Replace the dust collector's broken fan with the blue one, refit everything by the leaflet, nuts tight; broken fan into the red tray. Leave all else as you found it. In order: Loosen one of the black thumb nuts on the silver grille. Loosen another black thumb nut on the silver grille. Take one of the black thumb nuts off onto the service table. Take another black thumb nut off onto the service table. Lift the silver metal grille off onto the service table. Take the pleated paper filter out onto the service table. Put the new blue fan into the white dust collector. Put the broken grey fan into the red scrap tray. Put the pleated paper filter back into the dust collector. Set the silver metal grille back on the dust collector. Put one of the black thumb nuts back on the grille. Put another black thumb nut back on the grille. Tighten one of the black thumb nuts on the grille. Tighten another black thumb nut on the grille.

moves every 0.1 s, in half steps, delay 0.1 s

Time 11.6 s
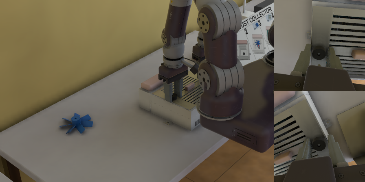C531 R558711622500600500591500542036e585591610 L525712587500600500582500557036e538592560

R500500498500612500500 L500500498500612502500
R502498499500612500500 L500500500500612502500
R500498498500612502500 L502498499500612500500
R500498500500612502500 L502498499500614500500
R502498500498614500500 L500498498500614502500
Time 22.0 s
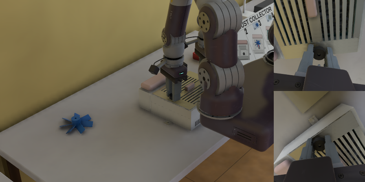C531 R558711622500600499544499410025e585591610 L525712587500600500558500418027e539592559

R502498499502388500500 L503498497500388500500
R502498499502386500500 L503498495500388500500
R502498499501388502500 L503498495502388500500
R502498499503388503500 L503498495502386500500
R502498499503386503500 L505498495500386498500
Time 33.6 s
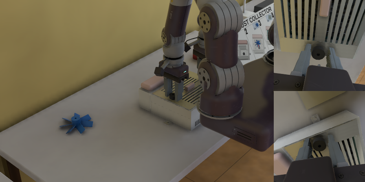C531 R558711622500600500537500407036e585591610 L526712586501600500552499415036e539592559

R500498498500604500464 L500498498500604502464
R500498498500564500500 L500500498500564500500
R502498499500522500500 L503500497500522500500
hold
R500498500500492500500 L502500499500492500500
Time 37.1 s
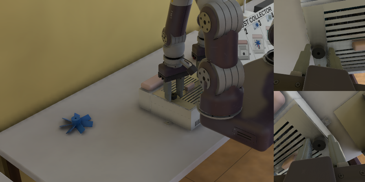C531 R558711622500600500599500511037e585591610 L526711586500600500596500527036e539591558

R502498500500614500500 L502500500500612500500
R500498500500612500500 L502498500498612500500
R500500498500612500500 L500498498500614502500
R500500498500612500500 L500498498500612502500
R500498498500612502500 L500498498500612500500
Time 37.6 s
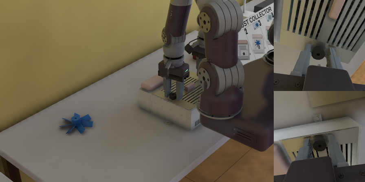C531 R558711622500600500565500424037e585591610 L526711586500600500577500436036e539591559

R502498499500614502500 L500498498500614500500
R502498499498606500463 L502498499500604502464
R500498498500564500500 L502500500500564500500
R500498500500522500500 L501500496500522500500
hold
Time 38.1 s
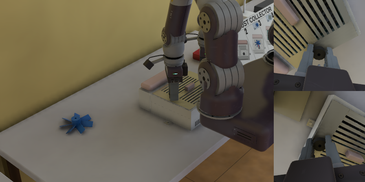C531 R558711622500600500488500401026e585591610 L526711587500600500505500400027e539591559

R500498500502490500500 L500500498500492500500
R500498500502450500500 L500500498500450500500
R500498500500408500500 L500500498500408500500
R500498500502390500500 L501500496500390498500
R500498500502388500500 L501500496500386498500
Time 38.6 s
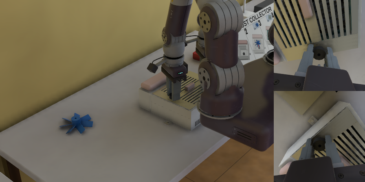C531 R558711622500600500533500406026e585591610 L525711587500600500549500413027e539591559

R500498498502386500500 L503500497500386500500
R500498498502386500500 L503500497500388500500
R502498499502388500500 L503500495500388498500
R502498499502386500500 L503500495500386498500
R502498499501386502500 L503500495500388500500
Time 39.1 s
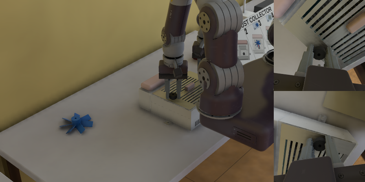C531 R558711622501600500599499486026e585591610 L525711587500600500600500503027e539591559

R503498497501388502500 L505500495500388500500
R503498497502388500500 L505500495500386498500
R505498497502388500500 L505500495500386498500
R505498497502386500500 L505500495500388498500
R504498499502394500500 L507500496500396498500
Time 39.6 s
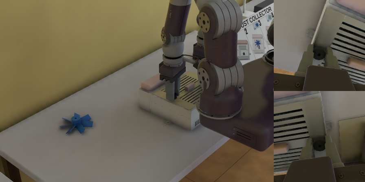C531 R558711622500600500559500581026e585591610 L525711587500600499545501589027e539591559

R504498499500436500500 L507500498500434498500
R506498500500478500500
L507500498
hold
R506498500500500500510 L507500498502500500510
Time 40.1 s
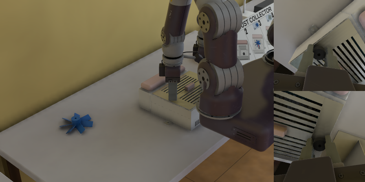C531 R558711622500600500523500597026e586591610 L525711587500600499506501600027e539591559

hold
hold
hold
R498500500500510500500 L500498500500508498500
R500500498500550500500 L500498500500548500500
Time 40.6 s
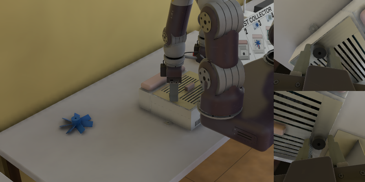C531 R559711622500600500524500597036e586591610 L526711586500600500507500600037e539591559

R500500498500590500500 L500498498500592500500
R502498499498608500500 L502498499500610500500
R502498499498612500500 L502500499500612500500
R500498500500614500500 L500500498500614502500
R500498500500614500500 L500498500500614502500
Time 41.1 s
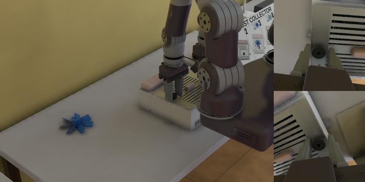C531 R558711622500600500591500542036e586591610 L526711586500600500582500557037e539591558

R500498498498612501500 L502498500500612500500
R500500498500612502500 L502500499500612500500
R502500499500612500500 L500498498500612502500
R502498499498612500500 L500498498500614502500
R500498498500614502500 L500498498500614502500
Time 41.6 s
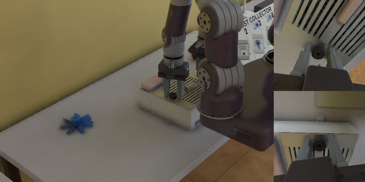C531 R558711622500600500573500432036e585591610 L526711586500600500583500445037e539591558

R500498498500614500500 L500500498500612500500
R502498499498612500500 L502500499500612500500
R500500500500604500464 L502498500500604502463
R500500500500564500500 L500498500500564502500
R500498498500522500500 L500498498500522500500
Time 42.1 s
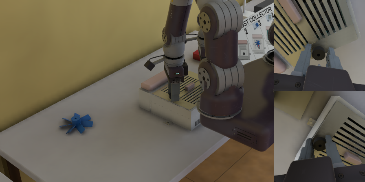C531 R558711622500600500492500400025e585591610 L526711587500600500509500400027e539591559

hold
R502498500500492502500 L500498498500492500500
R502498500502452500500 L500498498500452500500
R502496500502408500500 L500498498500408500500
R502496500502390500500 L501496496500388500500
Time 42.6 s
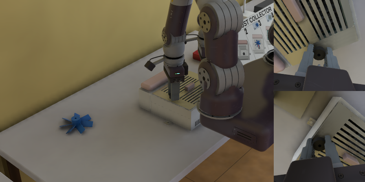C531 R558711622500600500513500401025e585591610 L526711587500600500529500404026e539591559

R502496500502386500500 L501496496500386500500
R502494500502386500500 L501496496500386500500
R502494499502386500500 L501494494502386500500
R502494499502386500500 L503494495502386500500
R502492499504386501500 L503494495500386498500
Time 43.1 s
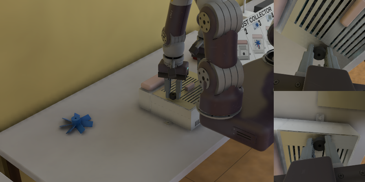C531 R558711622500600499593499464025e586591610 L525711587500600500598500480026e539591558

R502494499502384500500 L503492495500386498500
R502498499500386500500 L505492495500386498500
R502498499500388500500 L505492495499386498500
R502496499502388500500 L505496495499386498500
R502496499502388500500 L505498495500386498500
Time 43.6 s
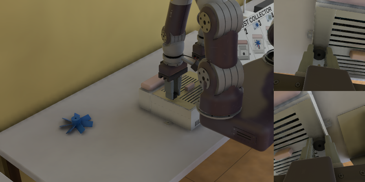C531 R558710622500600500575500566025e586590609 L525710587500600500563500578026e539591558

R502496499502394500500 L505498495500394498500
R502498499500434500500 L505498495499434498500
R502498499500478500500 L507498498
hold
hold
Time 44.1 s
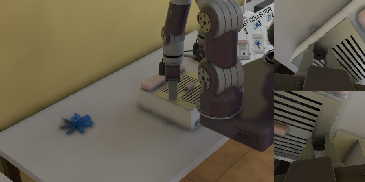C531 R558709622500600500523500597025e587590609 L525710587500600500507500600026e539591558

hold
hold
R506498500
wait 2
R506480500500500498500 L507482498
R506458500500498498500 L505466497500498500500
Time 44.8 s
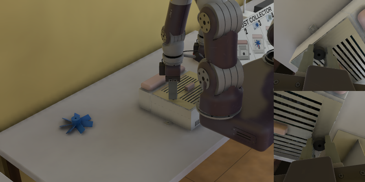C531 R558709622499600500523500597025e587590609 L525710587500600500507500600026e539591558

R506434501500492500500 L492462498500490500500
R502416509500482500500 L471470499500478500500
R501412535500468498500 L439496503500460500500
R504418565500456498500 L415526503500444500500
R508456593500450498500 L408552504500436502500
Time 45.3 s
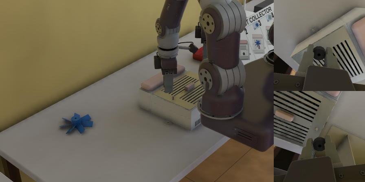C531 R559691625499600500509500600025e600582605 L519704586501600500489500599026e538588554

R512502606502450499500 L415570503499432504500
R512550600502450499500 L435586502499432504500
R510582583504450499500 L459592500501438502500
R510602560504450499500 L480578499501458502500
R509612539504450501500 L494554499501480502500
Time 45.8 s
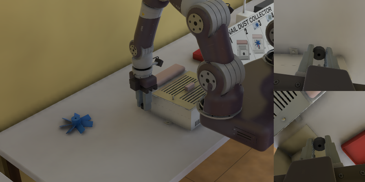C531 R562695650500600498462502593025e595587618 L499724587501600499433502575026e519604565

R506618524504448501500 L501536496501492502500
R505616514504452501500 L503522497
R503596505503470503500 L502510499
R502572500503488503500
R502546499
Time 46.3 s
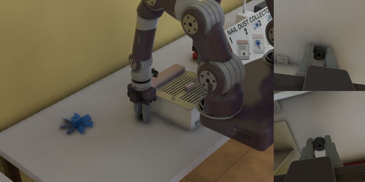C531 R563725657500600499428501569025e582605635 L498733587500600500427500568026e516610568

R503528497
R502512499
hold
hold
R500502498500498500519 L500504498500500500518
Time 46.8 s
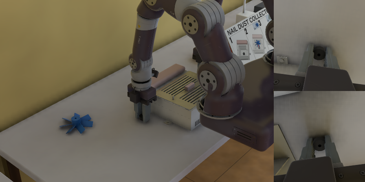C531 R563732657500600500427500568025e579610638 L498733587500600500427500568026e516610569

hold
R500502500500500500500
hold
R502486499 L502484499
R502464499 L502464499
